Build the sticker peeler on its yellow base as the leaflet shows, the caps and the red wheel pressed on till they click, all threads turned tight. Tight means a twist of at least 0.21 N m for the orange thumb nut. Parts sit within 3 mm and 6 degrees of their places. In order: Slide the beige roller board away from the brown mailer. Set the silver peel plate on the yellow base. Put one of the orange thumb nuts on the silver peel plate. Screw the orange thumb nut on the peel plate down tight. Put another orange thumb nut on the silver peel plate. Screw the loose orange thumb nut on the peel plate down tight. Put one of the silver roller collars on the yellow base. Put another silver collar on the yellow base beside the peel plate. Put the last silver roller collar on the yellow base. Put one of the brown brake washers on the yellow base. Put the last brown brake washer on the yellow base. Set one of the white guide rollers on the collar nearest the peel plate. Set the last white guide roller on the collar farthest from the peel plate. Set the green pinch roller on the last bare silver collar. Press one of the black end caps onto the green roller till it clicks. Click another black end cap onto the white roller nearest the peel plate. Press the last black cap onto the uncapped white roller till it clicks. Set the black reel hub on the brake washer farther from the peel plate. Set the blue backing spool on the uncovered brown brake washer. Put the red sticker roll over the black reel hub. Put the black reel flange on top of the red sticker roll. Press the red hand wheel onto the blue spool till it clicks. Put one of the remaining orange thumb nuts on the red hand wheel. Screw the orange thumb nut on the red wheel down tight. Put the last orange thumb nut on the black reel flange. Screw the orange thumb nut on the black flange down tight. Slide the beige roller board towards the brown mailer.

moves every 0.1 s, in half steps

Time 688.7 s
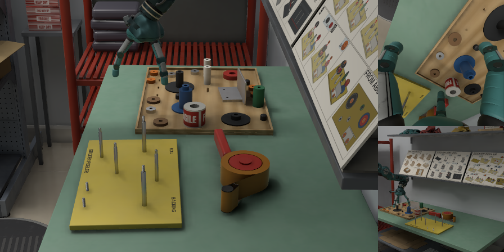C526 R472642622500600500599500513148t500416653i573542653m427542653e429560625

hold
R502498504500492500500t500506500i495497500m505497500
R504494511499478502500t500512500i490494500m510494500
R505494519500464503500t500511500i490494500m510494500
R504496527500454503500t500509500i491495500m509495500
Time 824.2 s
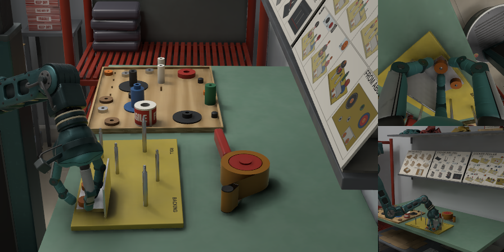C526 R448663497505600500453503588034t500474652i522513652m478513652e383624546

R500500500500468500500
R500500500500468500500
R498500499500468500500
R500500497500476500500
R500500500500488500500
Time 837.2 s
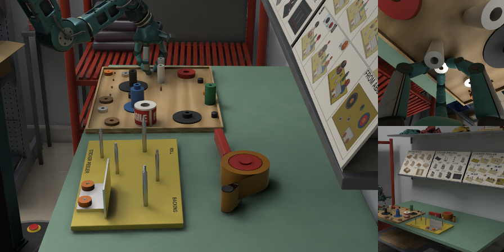C526 R469667693500600500408500462024t500480653i518510652m482510652e409621638

Ri492495496m508496496
R500488500t500506498
R498462499
R503428500500502500500
R507406495
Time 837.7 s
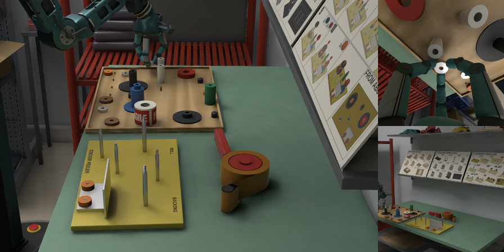C526 R470657693500600500407500462023t500481652i517510652m483510652e410620639

R525408479500508500500
R551430453500516500500
R568454432500522500500
R574470421499524502500
R572478414499524502500
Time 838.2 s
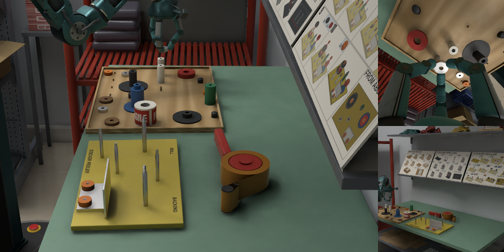C526 R484643678500600500403500477023t500481652i517510652m483510652e419617639

R569482409498526499500
R563484407498526499500
R558486406498524499500
R555488403500524500500
R551490399500524500500
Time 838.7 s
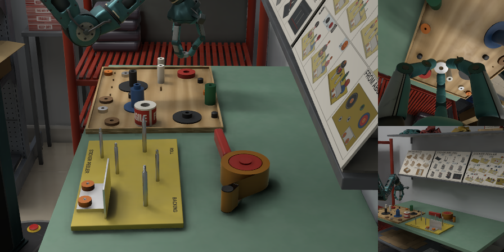C526 R499639653500600501400500500023t500481652i517510652m483510652e428615631

R545492397498524499500
R539492395498524499500
R534492391498526499500
R530494390500526500500
R524496391500524500500
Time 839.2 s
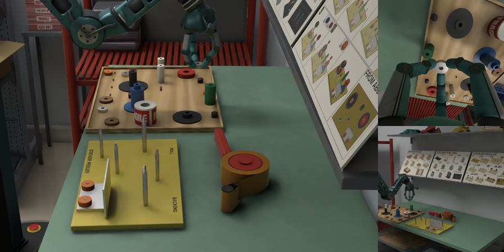C526 R508638626500600501402500522023t500481652i517510652m483510652e434613621

R520496390498524499500
R514494388498524499500
R508496388498524499500
R502496389500524500500
R498498388499524502500
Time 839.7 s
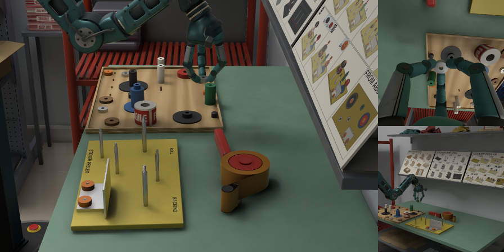C526 R511637600500600501408500540023t500481652i517510652m483510652e437612610

R494498387499524502500
R488498387498524499500
R483498388498524499500
R477500391498522499500
R473500391500522500500
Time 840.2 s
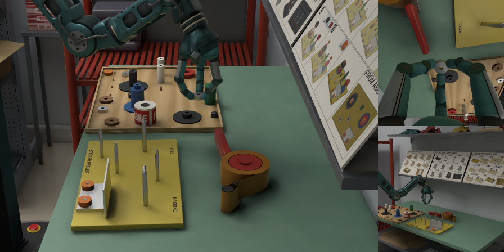C526 R506637568500600500420500560023t500481652i517510652m483510652e437610597

R469502392500524500500
R463502393499524502500
R458502396497522500500
R452502397498522499500
R448504399500524500500
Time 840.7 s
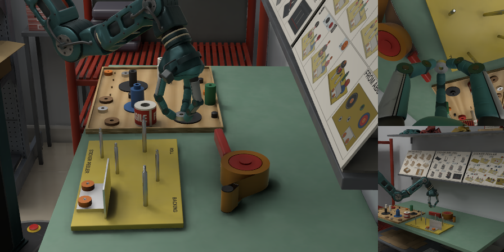C526 R495637541501600500434500575023t500481652i517510652m483510652e433609585

R444504403500524500500
R442508407499522502500
R450518426499518502500
R470530455
R487532484498504499500
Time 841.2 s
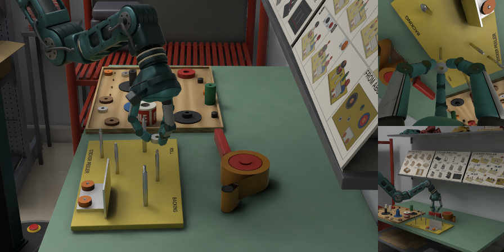C526 R484642523500600501446499584023t500481652i517510652m483510652e428609577

R495518496
hold
hold
hold
hold
R503510500t500507497i493495497m507496497
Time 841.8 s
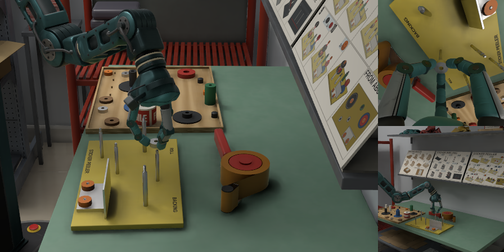C526 R484643523501600500446500584023t500481652i517510652m483510652e427610577

R504520498
R501534498
R501544498
R500556500
R500560500
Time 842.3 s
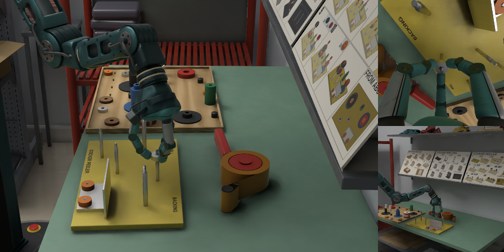C526 R484653522500600500446500584023t500481652i517510652m483510652e426611578

R500558500
R500552500
R499542502
R499530502
R500516500
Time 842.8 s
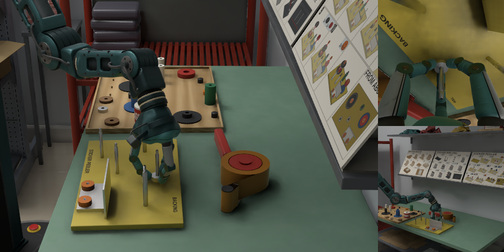C526 R484664522500600500446500584023t500481652i517510652m483510652e424612580

hold
R500500500
hold
Rt500505498i495496498m505497498
Rt500502499i498499499m502499499
Rt500499500i501500500m499500500
Rt500499500i501501500
Rt500498500i502501500m498501500
Rt500498500i502501500m498501500
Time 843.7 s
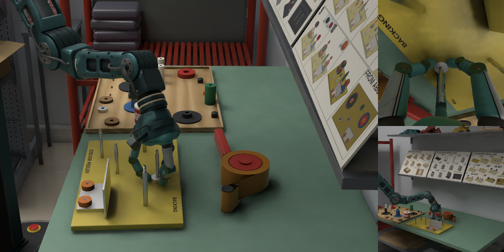C526 R484665522500600500446500584026t500479652i519511652m481511652e424612580

Rt500493500i505503500m495503500
Rt500492500i506503500m495503500
Rt500492500
Rt500497500
R500496500t500501500
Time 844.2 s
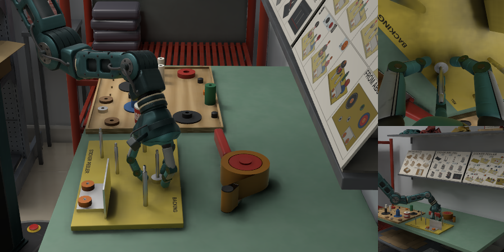C526 R484665522500600500446500584041t500470652i525514652m476514652e424612580

R500472500
R500442500t500504499i495497499m505497499
R501410498t500500501i500500501m500500501
R500396503t500499501
R503398518502498501500i502501501
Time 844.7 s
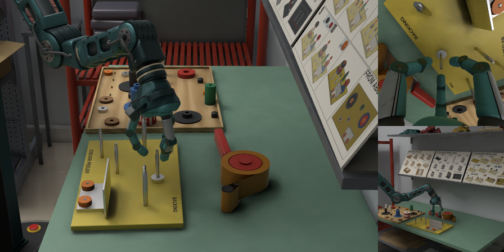C526 R484646523501600500446501584039t500472653i524514653m477514653e426611578

R504416539502492501500
R505446573502486501500m499501500
R503476601500480503500
R499492615500478503500
R494498619502478501500
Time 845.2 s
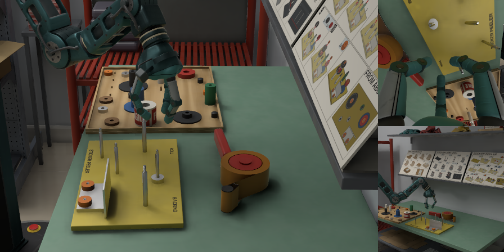C526 R485636542500600499436501577040t500472653i524514653m475514653e426614586

R487500618502476501500
R481502616502476501500
R475504614502476501500
R468508613502474501500
R460510609502474501500
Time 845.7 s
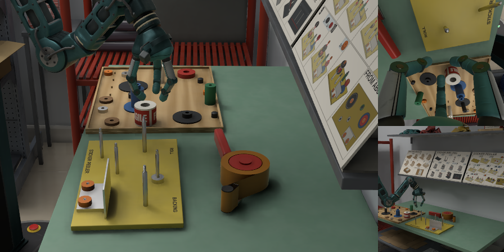C526 R480637571500600499421501561040t500472653i524514653m475514653e418621600

R454510607503474500500
R445512602503474500500
R438516599502472501500
R433520592502472501500
R428524589502472501500
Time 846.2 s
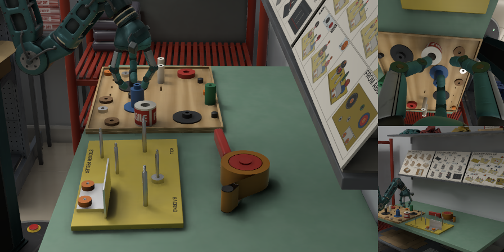C526 R464641600500600500408501538040t500472653i524514653m475514653e401627610

R422532581502472501500
R418538573502472501500
R418552563502472501500
R427562549502476501500
R448564533502482501500
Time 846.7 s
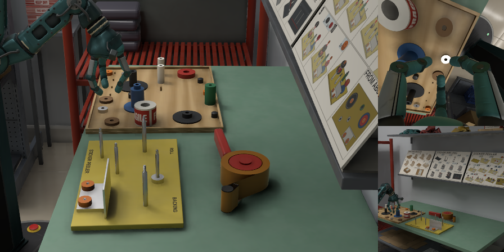C526 R446651615500600499402500518040t500472653i524514653m475514653e373628610

R472556516503490500500
R489536507
hold
hold
hold
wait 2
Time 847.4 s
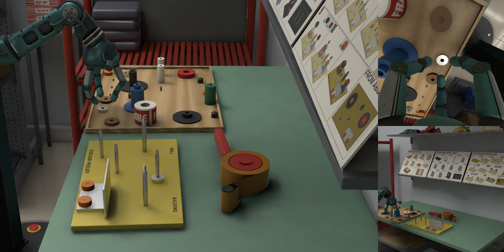C526 R442659618500600500401500513040t500472653i524514653m475514653e364626608

hold
R503498500
hold
hold
hold
R498518499
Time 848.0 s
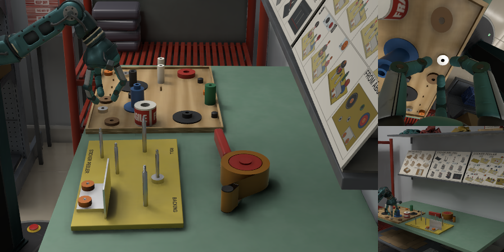C526 R442659618500600500401500513040t500472653i524514653m475514653e365626608

R498534499
R498530499
hold
hold
hold
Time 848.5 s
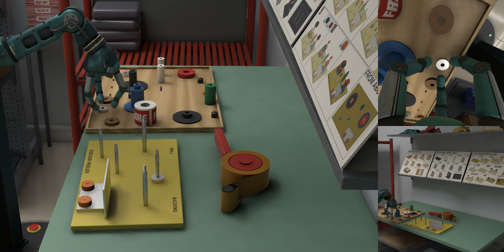C526 R442664617500600500401500513040t500472653i524514653m475514653e363625608

R500504500
R500512500e498512499
R497518500e498520499
R498516499e498520499
R500506500
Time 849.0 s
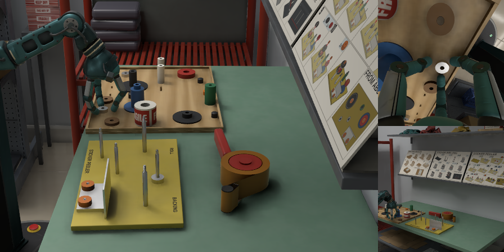C526 R442667617500600500401500513040t500472653i524514653m475514653e362628608

hold
hold
hold
Rt500504500i497498500m503498500
Rt500506500i495497500m505497500
Rt500506500m505497500
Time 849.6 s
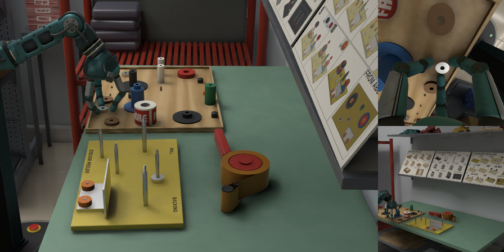C526 R442667617500600500401500513032t500476653i521512653m479512653e363628608

Rt500506500i495497500m505497500
Rt500506500i495497500m505497500
Rt500506500i495497500m505497500
Rt500502499i497498499m503498499
Rt500505497i493496496m507496496
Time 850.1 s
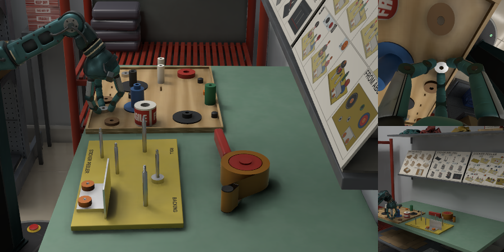C526 R442667617500600500401500513024t500481653i518510653m482510654e363629608

R500496500t500507495i490494494m510494494
R501474498t500507496i491495495
R505448497498502499500t500507497m509495496
R521426484498510499500
R538416469500518500500
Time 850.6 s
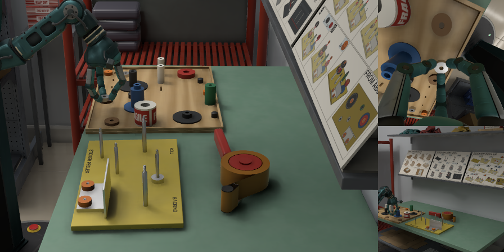C526 R445655615501600500402501518023t500481652i517510652m483510653e368630609

R552424449502528501500
R560436435499532502500
R560450423499536502500
R556460414499536502500
R550470407499536502500
